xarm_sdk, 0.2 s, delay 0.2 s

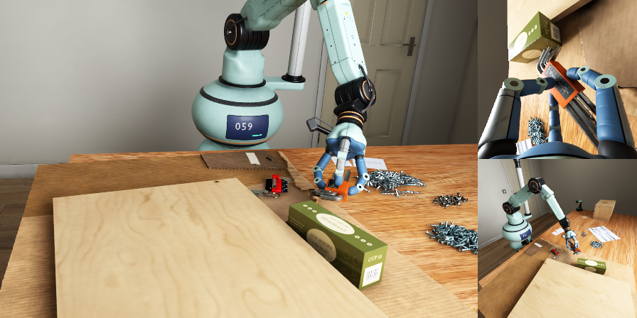R 652 37 855, 65 -42 -64, -54 33 -77, 30, tips 0 -12 139, 27 9 145, -27 7 145. Camera 1397 -377 1185, -91 24 -32, 24 97 5
arm.set_servo_cartesian([652.2, 36.9, 854.5, -129.6, -0.6, -122.1])
arm.set_gripper_position(180)
arm.move_thumb(0.0, -12.1, 138.8)
arm.move_index(27.4, 9.3, 145.0)
arm.move_middle(-27.0, 7.5, 144.8)

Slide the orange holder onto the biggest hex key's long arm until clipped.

arm.set_servo_cartesian([672.6, 44.7, 834.8, -129.5, -1.3, -107.1])
arm.set_gripper_position(92)
arm.move_thumb(0.0, -11.0, 138.8)
arm.move_index(-9.5, 0.1, 125.0)
arm.move_middle(11.0, -0.5, 123.8)
